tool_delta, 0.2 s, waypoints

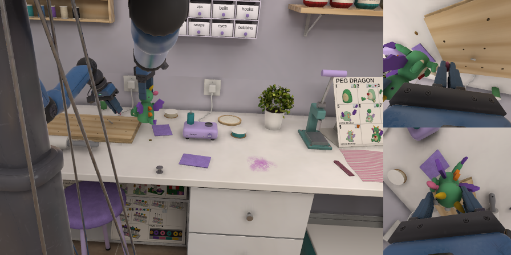R -174 443 1281, 0 100 0, -24 0 -97, 66. L -298 516 1275, 42 87 25, -83 26 49, 10. Base. Camera 626, 1 42 91, 100 -4 0

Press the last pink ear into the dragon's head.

R500500498500500500460 L496482484517475522490 B500500500
